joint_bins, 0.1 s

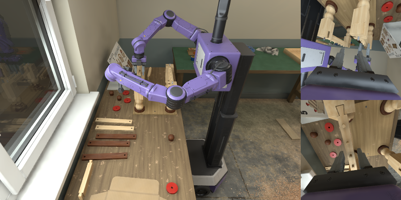R joints 120 23 57 93 93 84 122, 517 -81 237, 1 0 -100, -100 -1 -1, 40. L joints 77 37 113 70 -5 -121 -41, 524 113 316, -45 -72 -53, 85 -52 0, 40. Torso joints 822. Base. Camera 411 1128 897, 2 -80 -60, -100 -2 0

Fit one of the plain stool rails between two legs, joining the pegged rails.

135 140 126 137 127 131 124 109 128 128 128 128 128 128 128 109 128 128 128 128
